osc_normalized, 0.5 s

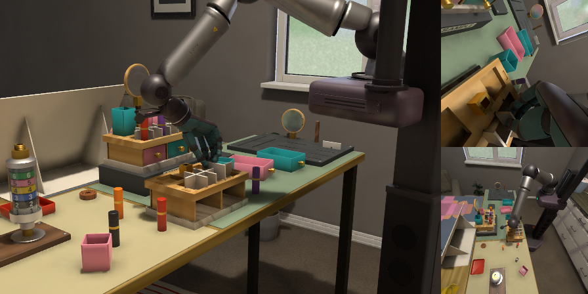R 334 326 112, -40 -13 -91, 33 -94 0, 0, tips 16 40 124, 22 55 125, 4 53 126, -12 47 120, -28 50 110. Base. Camera -599 1088 452, 73 -64 -24, -65 -76 1

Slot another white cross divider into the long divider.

[0.002, 0.000, -0.048, 0.000, 0.000, 0.000, 1.00, 0.000, 0.000, 0.000, 0.000, 0.000, 0.000, 0.000, 0.000, 0.000, 0.000, 0.000, 0.000, 0.000, 0.000, 0.000, 0.000, 0.000, 0.000]
